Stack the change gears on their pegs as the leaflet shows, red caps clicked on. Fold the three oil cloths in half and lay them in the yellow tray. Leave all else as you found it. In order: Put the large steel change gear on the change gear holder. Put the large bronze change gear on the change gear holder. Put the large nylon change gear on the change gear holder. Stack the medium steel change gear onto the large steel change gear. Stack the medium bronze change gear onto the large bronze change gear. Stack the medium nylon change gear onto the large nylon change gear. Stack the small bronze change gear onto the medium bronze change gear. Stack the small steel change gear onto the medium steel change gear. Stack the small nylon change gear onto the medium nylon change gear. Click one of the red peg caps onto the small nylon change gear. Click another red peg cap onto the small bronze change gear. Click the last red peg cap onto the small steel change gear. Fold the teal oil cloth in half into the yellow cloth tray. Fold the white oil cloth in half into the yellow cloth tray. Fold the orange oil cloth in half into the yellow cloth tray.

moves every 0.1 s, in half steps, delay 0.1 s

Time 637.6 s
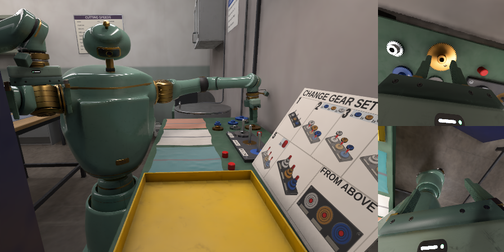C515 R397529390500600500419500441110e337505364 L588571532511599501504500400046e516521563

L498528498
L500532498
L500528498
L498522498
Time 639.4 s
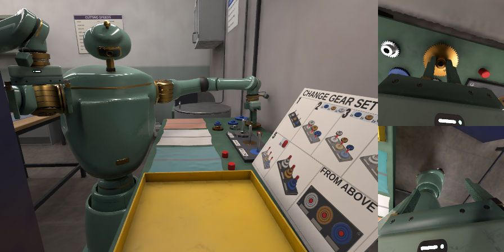C515 R398529390500600500419500441110e337505364 L587570531511599500504500400026e516521563

L495424488
L494430480
L489436465
L481442447
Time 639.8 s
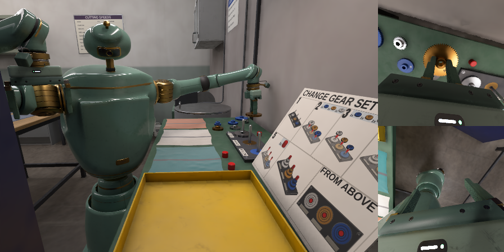C515 R398529390500600500419500441110e337505364 L586556527510599500504500400026e518519561

L474458426
L468476412
L466488407
L466494407
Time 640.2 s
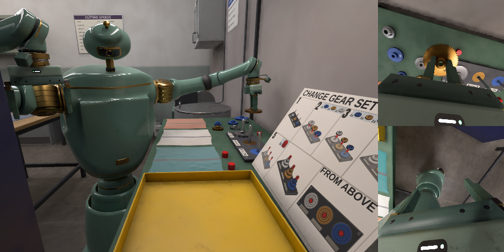C515 R398529390500600500419500441110e337505364 L580551510510599501504500400026e523518556

L466496405
L466496405
L466496407
L466496407
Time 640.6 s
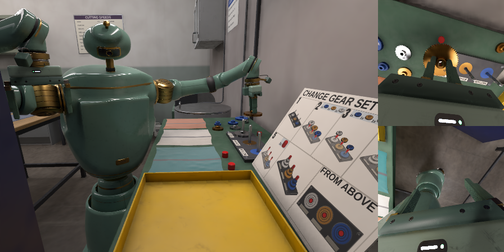C515 R398529390500600500419500441110e337505364 L573551489510599501504500400026e530522547

L466496407e537518439
L466498409
L471498424500500498500
L475504440
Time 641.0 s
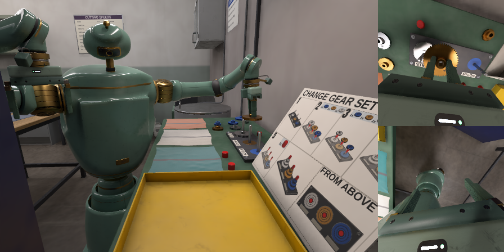C515 R398529390500600500419500441110e337505364 L566552471510599501504500400026e537525534

L480508452
L485510463
L490506479
hold
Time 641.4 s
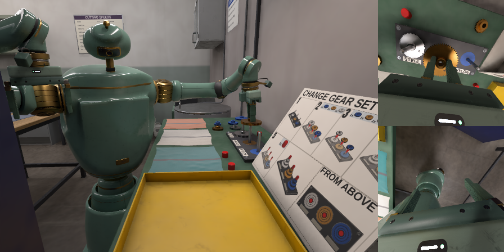C515 R398529390500600500419500441110e337505364 L563554462510599501504500400026e539526527

hold
hold
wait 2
L498502500
L498506500
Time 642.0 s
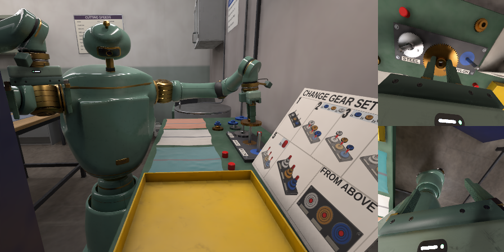C515 R398529390500600500419500441110e337505364 L563554462510599501504500400026e539526528

L498508500
L498506500
L500508502
L500510502
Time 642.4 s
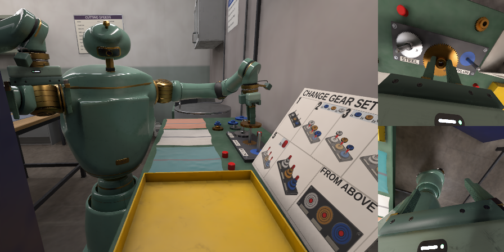C515 R397529390500600500419500441110e337505364 L562556462510599500504500400026e538527528

L500508502
L500506504
L500504504
hold
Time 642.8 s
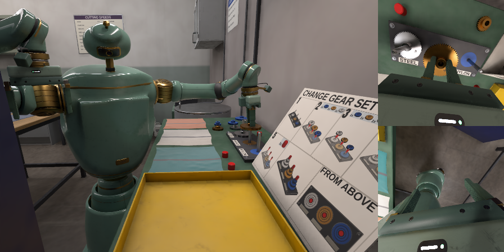C515 R397529390500600500419500441110e337505364 L562559462510600500504500400026e538528529

L500496502
hold
L500498502
L500512504
L500526504
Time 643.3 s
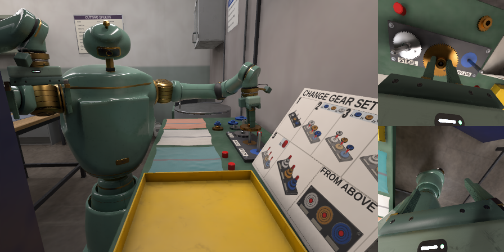C515 R397529390500600500419500441110e337505364 L562560462510599500504500400026e538528529

L500534504
L500534504
L500534504
L500534504
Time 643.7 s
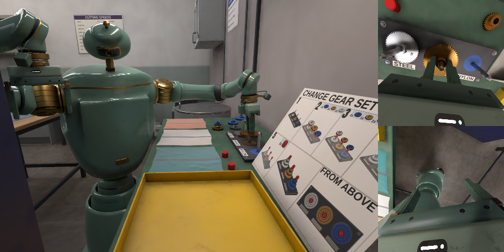C515 R397529390500600500419500441110e337505364 L562568462510599500504500400026e537530530

L500530504
L500524504
L500516504
L500512504
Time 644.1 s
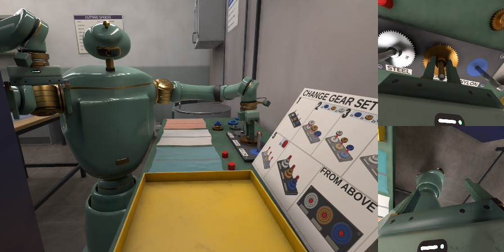C515 R397529390500600500419500441110e337505364 L562574462510600500504499400026e537532531

hold
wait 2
L500504504
L500508504
hold
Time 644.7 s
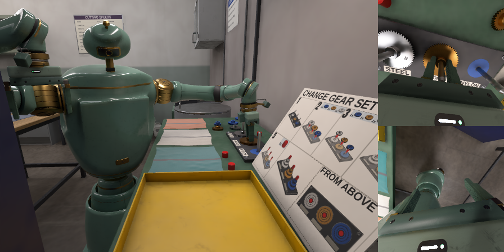C515 R397529390500600500419500441110e337505364 L562575462510599500504499400026e537532531

hold
L500510504502500500520
hold
L500508504
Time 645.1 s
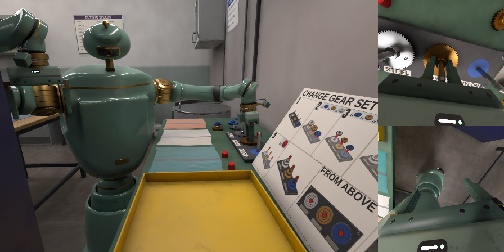C515 R397529390500600500419500441110e337505364 L562575463511599500504499400046e537532532

hold
hold
hold
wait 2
L500476498
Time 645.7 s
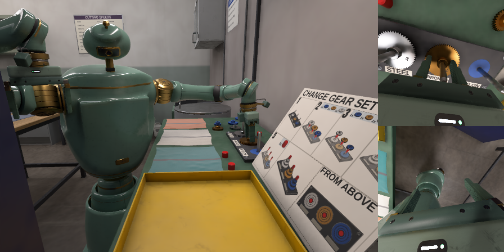C515 R397529390500600500419500441110e337505364 L562575463511599500504499400045e537532532

L500444498
L500422500
L498420502
L501424512
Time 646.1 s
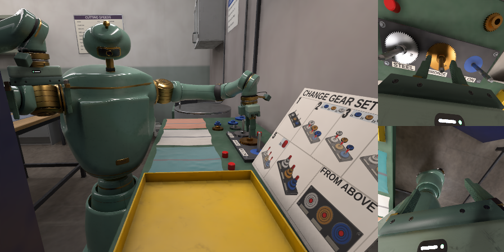C515 R397529390500600500419500441110e337505364 L563563462511599500504500400046e538528529

L504434526
L509456557
L514484587
L517500603
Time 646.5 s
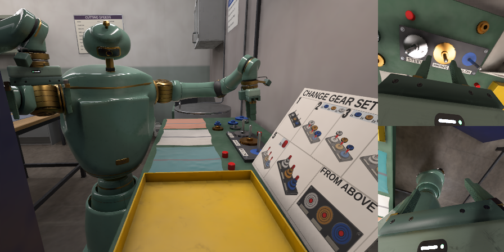C515 R397529389500600500419500441110e337505364 L564551471511599500504500400046e535524537

L519502605
L519502603
L517502603
L517504605500500502500e449484563
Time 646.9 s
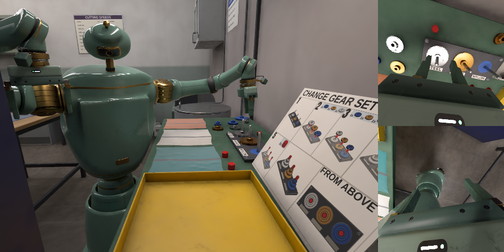C515 R397529390500600500419500441110e337505364 L568552493511599500504500400046e525519554

L517502605e452496554
L517502603e456498546
L517502603
L517504603
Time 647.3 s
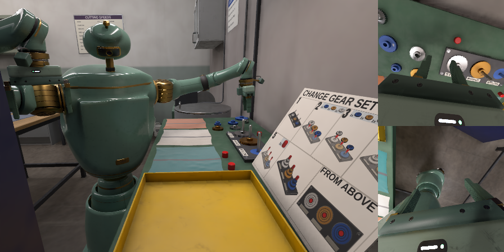C515 R397529390500600500419500441110e337505364 L572553515510599500504500400046e515518564

L517502601
L517502601e472510522
L517502601e475514518
L517504601e481514514
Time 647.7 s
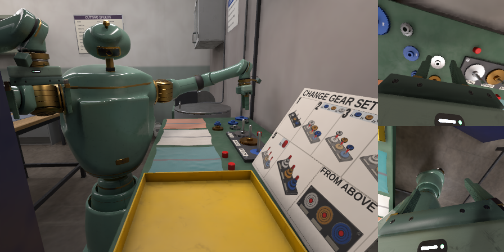C515 R397529390500600500419500441110e337505364 L576553536510599500504500400046e508520570

L517504603e485512511
L519502601e494512504
L517502601e502514500
L519504601
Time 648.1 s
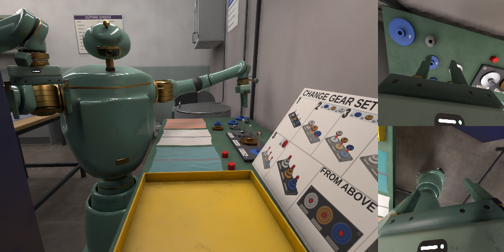C515 R397529390500600500419500441110e337505364 L580554558510599500504500400046e506523571

L519508599
L516518589
L512532575
L511542555
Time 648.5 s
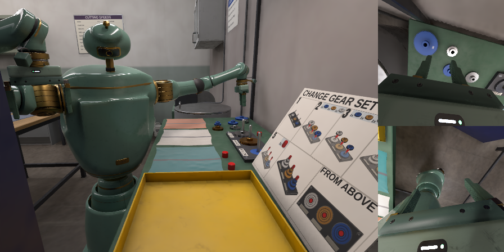C515 R397529390500600500419500441110e337505364 L583557578510599500504499400046e509525569

L510550541
L509554533
L507552530500500500500
L504532518
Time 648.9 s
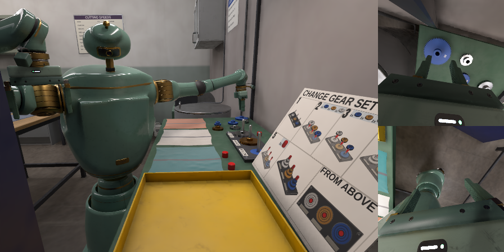C515 R397529390500600500419500441110e337505364 L585569587510599500504500400046e511528567

hold
hold
hold
hold
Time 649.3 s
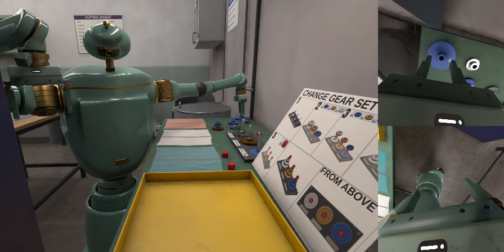C515 R397529390500600500419500441110e337505364 L585571589510599500504500400046e511528567

hold
hold
L502498498
hold
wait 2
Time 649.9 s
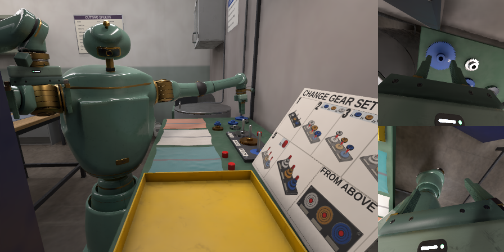C515 R397529390500600500419500441110e337505364 L586571589510599500504500400046e512528567

L500512500
L502526498
L504528498
L502524500
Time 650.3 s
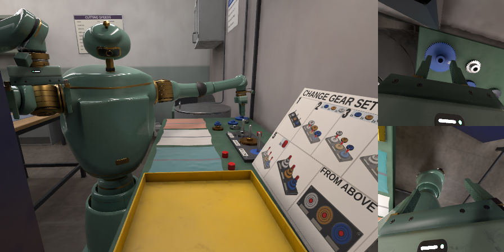C515 R397529390500600500419500441110e337505364 L586575588510599500504500400046e512529567

L500518500
L500512500
L500506500
hold
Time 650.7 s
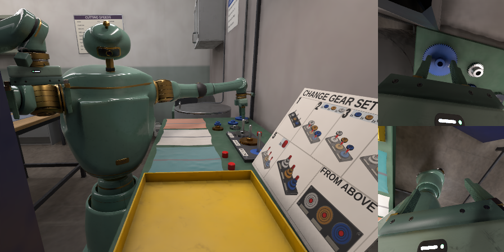C515 R397529390500600500419500441110e337505364 L587578588510599500504500400046e512530567

hold
L498500500500500500468
hold
hold
L500500502
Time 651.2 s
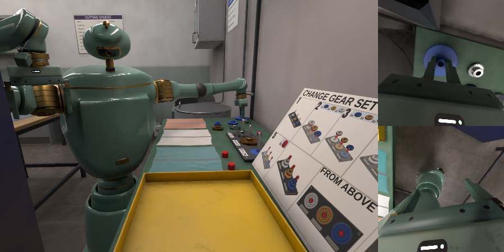C515 R397529390500600500419500441110e337505364 L586578588510599500504500400025e511530567

hold
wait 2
L500470498
L500440496e502488496
L499426494
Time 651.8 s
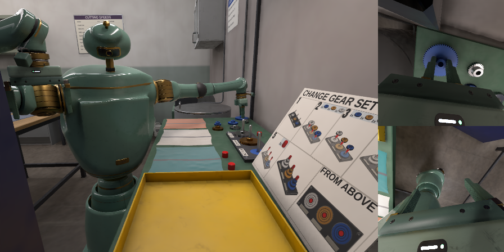C515 R398529390500600500419500441110e337505364 L586574588510599500504500400025e512529567

L499428494
L497430488
L496434476
L494440452
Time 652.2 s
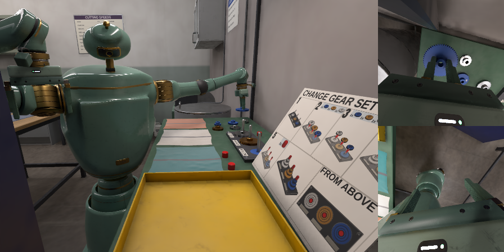C515 R398529390500600500419500441110e337505364 L586560586510599500504500400025e513524566

L490450431
L487470415500500500500e483498513
L486488405
L485496401
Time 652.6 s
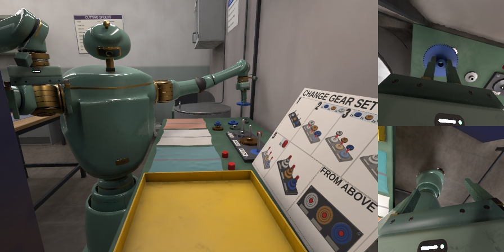C515 R397529390500600500419500441110e337505364 L584551570511599501504501400025e510523568

L483498397
L483500397
L483500397e509494493
L485500397e515496489
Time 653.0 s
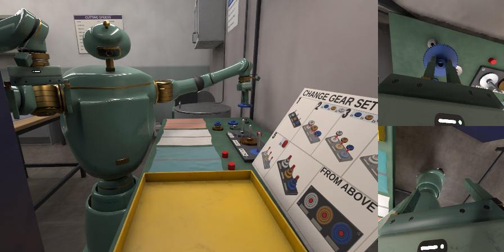C515 R397529390500600500419500441110e337505364 L581551549510599501504501400025e509520569

L485498397e521494484
L483498397e524492480
L485500397e528496476
L485500397e532498471
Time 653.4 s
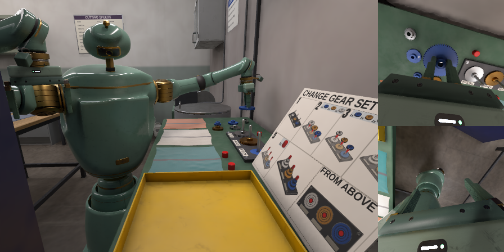C515 R397529390500600500419500441110e337505364 L577551528510599501504500400025e515519564

L485498397500500500500e537500465
L485498399e541504458
L485500401e544508452
L485500399e546514446
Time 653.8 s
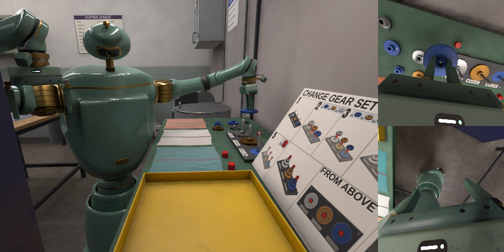C515 R397529390500600500419500441110e337505364 L574551506510599501504501400025e524520555

L485498399
L483498399
L483498399
L485498399
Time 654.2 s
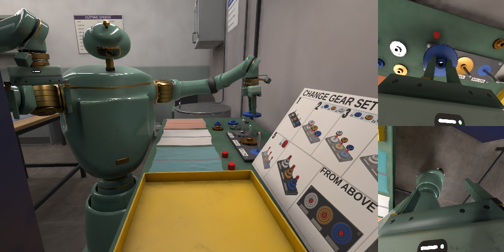C515 R397529390500600500419500441110e337505364 L571551484510600501504501400025e533523541

L485500399
L485500399
L483498399e522492424
L483498401498500498500e516484426
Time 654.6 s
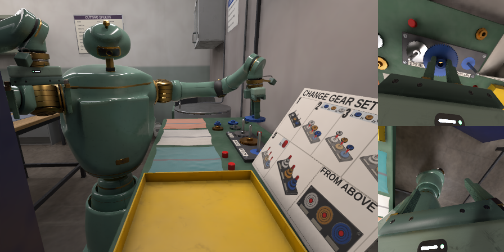C515 R397529390500600500419500441110e337505364 L568551462509600501504501400025e540524523

L486498405
L487502417
L490506433
L491512447
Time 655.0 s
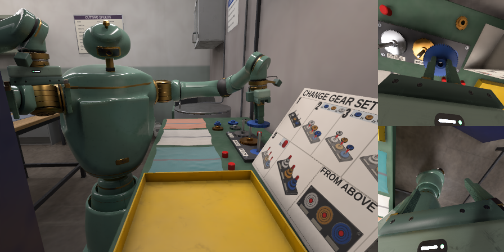C515 R397529390500600500419500441110e337505364 L565551443510600501504500400025e542522507

L493514460
L496508478
L499502494
hold
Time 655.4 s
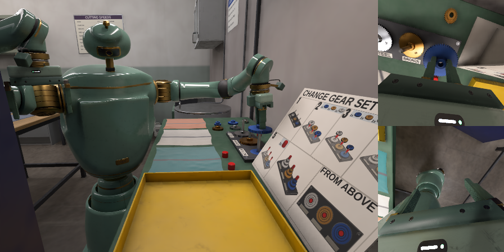C515 R397529390500600500419500441110e337505364 L564554435510599500504500400025e542523502

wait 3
L498498502
hold
L498498502
hold
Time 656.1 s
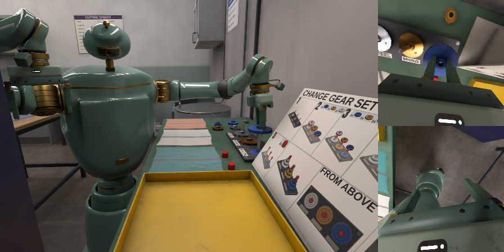C515 R397529390500600500419500441110e337505364 L563554436510599500504500400025e542523503

hold
L498502498
L498506496
L498510496
L498512498
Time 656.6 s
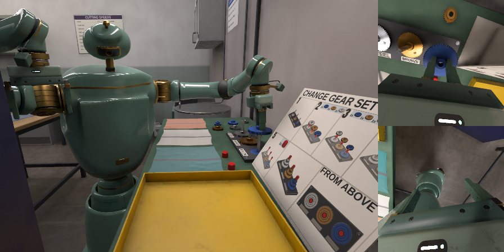C515 R397529390500600500419500441110e337505364 L563555435510599500504500400025e542524502

L498510500
L500510502
L500512502
L498510502
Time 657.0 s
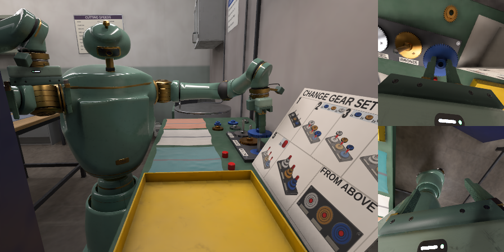C515 R397529390500600500419500441110e337505364 L563558435510599500504500400025e542526503

L498504500
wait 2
L500500502
hold
L500500502
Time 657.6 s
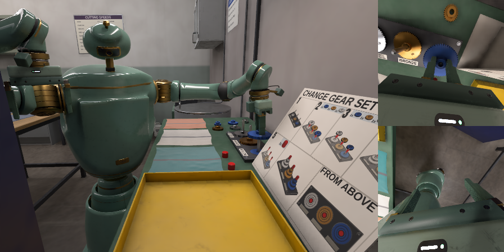C515 R397529390500600500419500441110e337505364 L563559435510599500504500400025e542526503

L498514502
L498530502
L500536502
L500536502
